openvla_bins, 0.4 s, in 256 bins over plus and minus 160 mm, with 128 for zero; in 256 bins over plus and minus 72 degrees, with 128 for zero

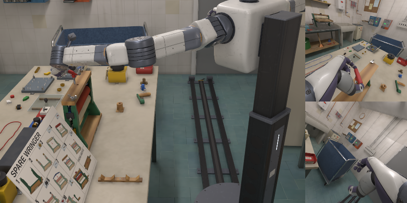R 372 -493 2179, -29 60 74, -54 -74 39, 52, tips 15 13 124, 24 80 125, 7 80 125, -10 40 66, -22 39 59. L -345 -129 1512, 40 36 84, 84 22 -49, 33, tips 16 -15 124, 15 -80 125, 7 -45 63, -10 -43 56, -22 -42 51. Base. Camera 882, -2 -89 -45

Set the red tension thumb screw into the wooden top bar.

128 128 128 128 128 128 137 128 128 128 128 128 128 128 128 128 128 128 128 128 128 128 136 129 136 128 128 131 46 128 128 128 128 128 128 128 128 128 128 128 128 128 128 128 128 128 128
